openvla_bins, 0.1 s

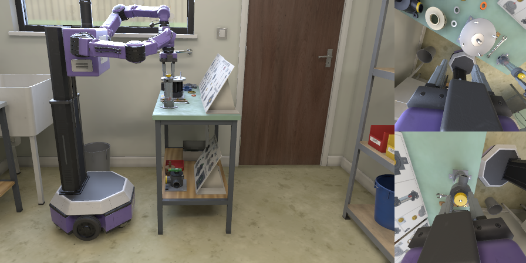R -167 -332 1848, -1 95 32, -96 8 -28, 38. L -221 -573 2130, -2 95 32, 39 30 -87, 60. Base. Camera 1248, 2 -95 -32

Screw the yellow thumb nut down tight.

128 128 128 128 129 128 0 128 128 128 128 128 128 163 128 128 128
